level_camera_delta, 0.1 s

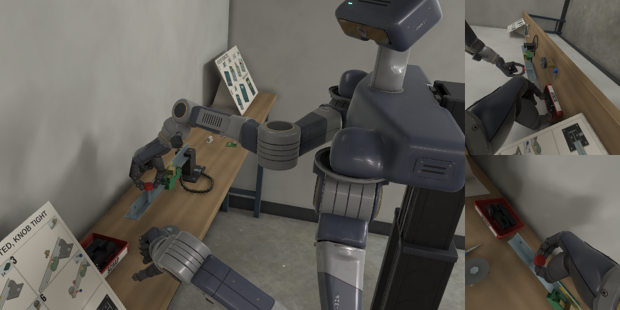R -207 586 990, 1 100 0, -100 1 -8, 19, tips 14 29 124, 24 64 125, 6 63 125, -9 41 57, -21 41 52. L -162 608 679, -69 71 18, -23 2 -97, 20, tips 15 -22 124, 15 -71 125, 7 -44 74, -10 -40 66, -21 -39 59. Base. Camera 721, 2 44 90, 100 -5 0

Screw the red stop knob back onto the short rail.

R499500498501541500485t503517495i499492498m500492497r499501499l500500500 L500500500t500499500i500500500m500500500r500500500l500500500
